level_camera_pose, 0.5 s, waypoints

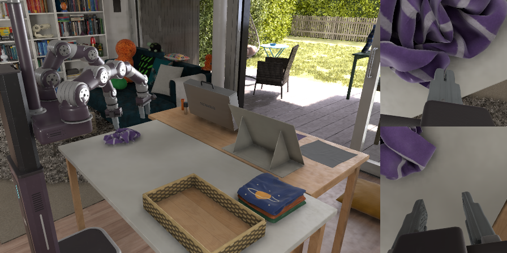R -279 655 1804, 4 100 8, 43 -9 90, 50. L -467 744 1818, 10 100 -1, -99 10 7, 2. Base. Camera 1602, 0 38 93, 100 0 0
R430664701504600508543491590050 L383686704510600499401510507002 B500500500

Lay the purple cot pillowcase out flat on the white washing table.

L373648695510599498401510488001
